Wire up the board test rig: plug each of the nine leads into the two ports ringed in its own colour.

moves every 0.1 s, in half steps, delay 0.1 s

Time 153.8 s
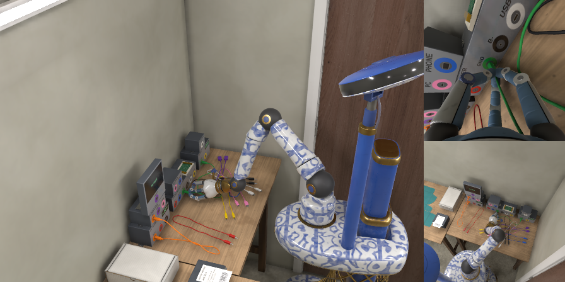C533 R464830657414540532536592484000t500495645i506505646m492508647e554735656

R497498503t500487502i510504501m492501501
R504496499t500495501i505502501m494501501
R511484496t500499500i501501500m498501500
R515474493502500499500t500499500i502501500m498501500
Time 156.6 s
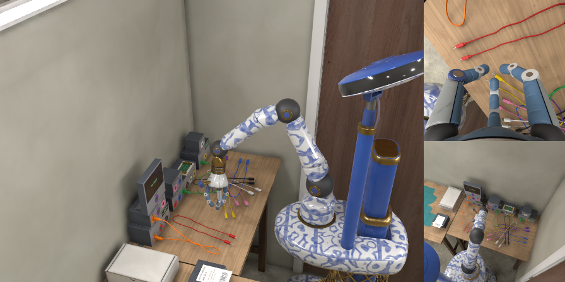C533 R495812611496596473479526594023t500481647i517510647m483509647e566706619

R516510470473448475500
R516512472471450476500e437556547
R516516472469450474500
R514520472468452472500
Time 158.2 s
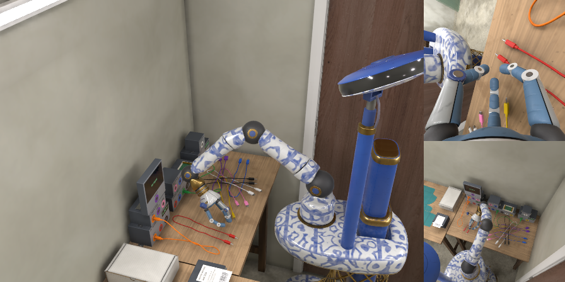C533 R504823598559567454447574541023t500481647i517510647m483509647e534737634

R517538461502498499500
R514536464
R511530475
R509524489
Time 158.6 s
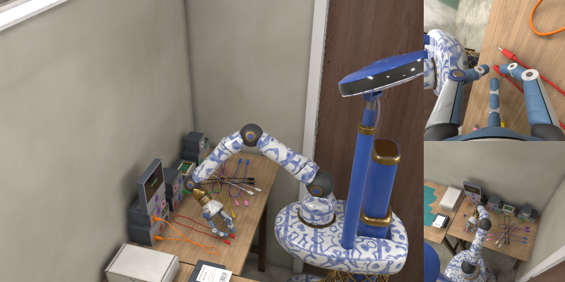C533 R507831590559567456447574541023t500481647i517510647m483509647e532739631

R506518498
R502512499
R498508501
R500506500i500503501m500503501
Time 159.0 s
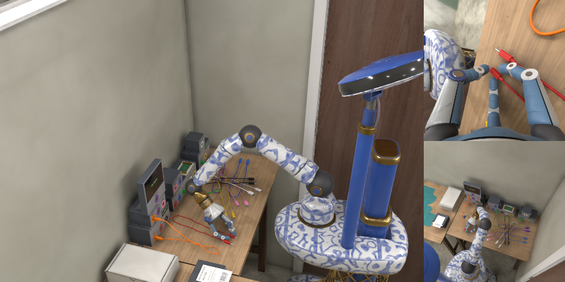C533 R507834590559567455447574541021t500481647i517507646m483507646e531740631

Ri500504501
Ri500506501m500506501
Rt500503500i498504501m502504501
Rt500505500i496502501m504502501
Rt500505500i496501501m504501501
Rt500505500i495501501m505501501
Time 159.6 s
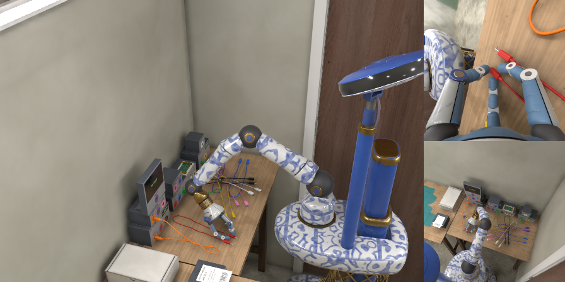C533 R507834590559567455447574541018t500483647i516506646m484506646e531741631

Rt500505500i495501501m505501501
Rt500505500i495500501m505501501
Rt500505500i499503500m501503500
Rt500505500
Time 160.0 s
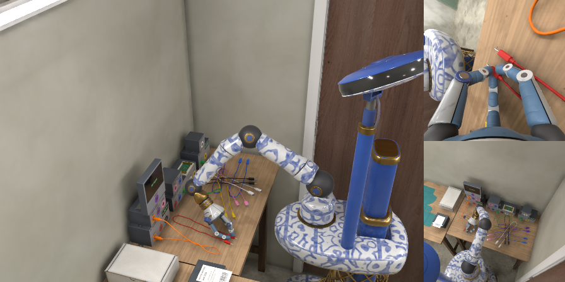C533 R507834590559567455447574541008t500489647i512504647m488504647e531741631

Rt500502499i496501499m504501499
Rt500506496i488496495m511496495
Rt500511493i481492490m519492490
Rt500515491i477490486m523490486
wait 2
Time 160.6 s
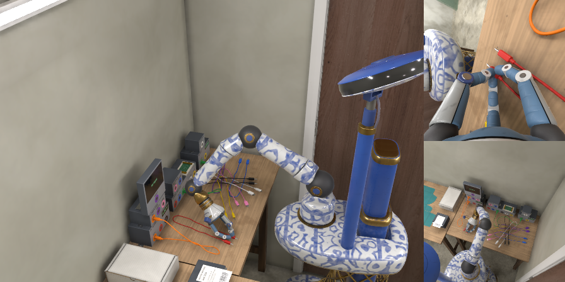C533 R507834589559567455447574541003t500494645i511503646m489503646e531741631

R500504500t500512493
hold
R500506500500500500500
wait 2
R500506500
hold
Ri477493486m523493486
hold
R500498500
R500490500
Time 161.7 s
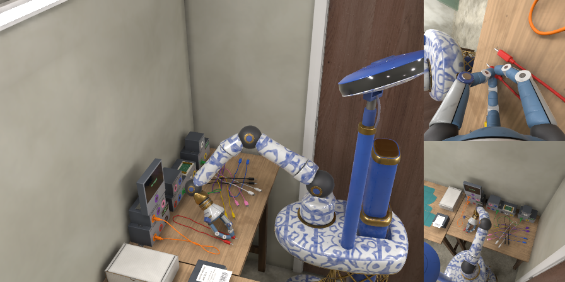C533 R507835589560567455447575540002t500494645i511502646m489502646e531741631

R499482503
R497474503t500509495
R493470504
R493470504
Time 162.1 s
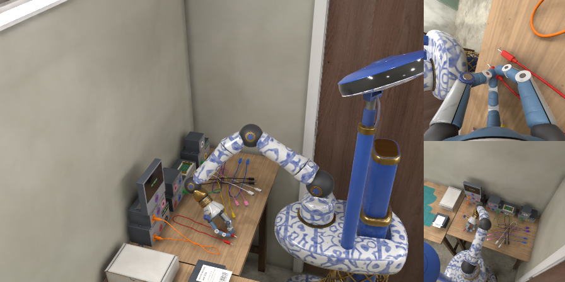C533 R507831590559567455447574541001t500496644i510503646m489503646e532739631

R495476504
R497482503
R498490501
R498494501t500508495i476492485m524493485
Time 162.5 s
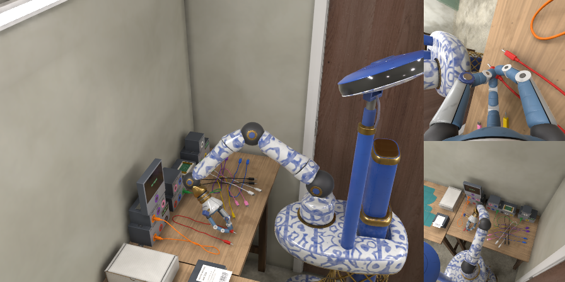C533 R506826591559567455447574541001t500496644i510503646m489503646e533737631

hold
R500500500
hold
Rt500507496i476493485
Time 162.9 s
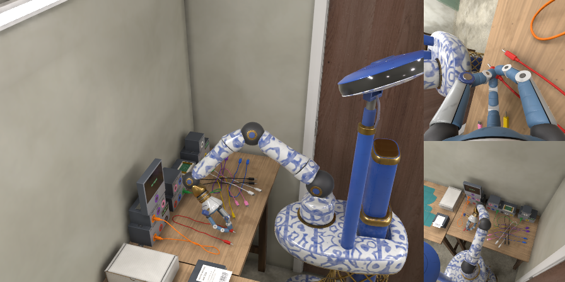C533 R506826591559567455447574541001t500496644i511503646m490503646e533737630

R500498500
R498490501501508502500
R496482501501518502500
R493478504501530504500e531472519
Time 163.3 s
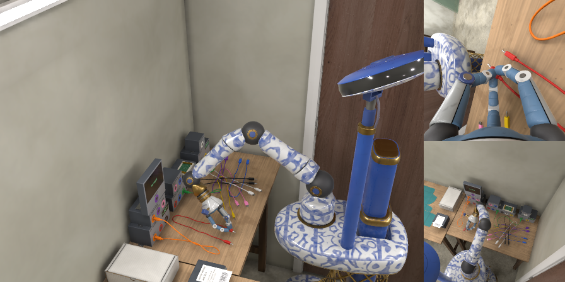C533 R505825590557568453448574543001t500496644i510503646m490503646e534736631

R489482504504540505500e538466521
R485482505506550506500i475494485m525493485e548456518
R485482505507556508500
R484484509509560508500
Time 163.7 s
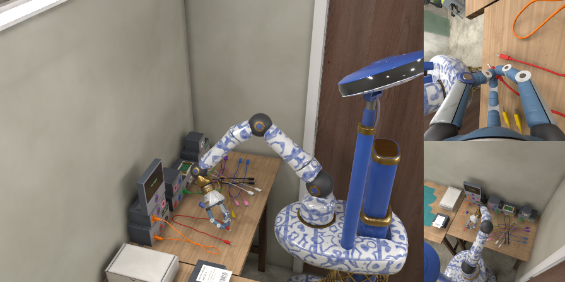C533 R502821591538571441461570559001t500496644i510503647m489503647e541729634

R483488512508560504500t500506497i475493484m525494484
R480490515507560502500
R480492517507560502500
R480494517509560501500m526493484
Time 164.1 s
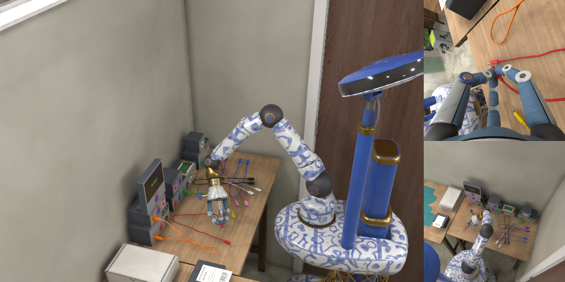C533 R497819593508576435488566575001t500496644i510504647m490504647e552719634

R480496517508560499500t500505497
R478496517506560498500
R481496519506560498500
R481496519506560498500t500505498i474494484
